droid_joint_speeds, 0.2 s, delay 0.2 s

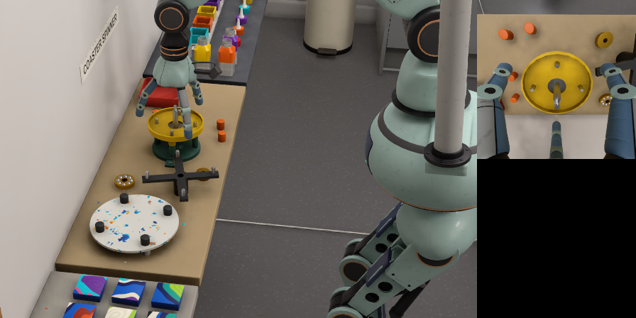R joints -13 36 97 -2 40 -55, 503 117 893, 0 0 -100, 35 94 0, 142, tips 0 -82 146, 71 41 146, -71 41 146. Torso joints 291. Base. Camera -41 1542 1840, 22 -79 -57, -96 -28 2

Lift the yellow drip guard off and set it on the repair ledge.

[0.00, 0.04, -0.01, 0.00, -0.03, 0.01, 0.00, 0.000, 0.000, 0.000, 0.000, 0.000, 0.000, 0.000, 0.000, 0.000, 0.000, 0.000, 0.000, 0.00]
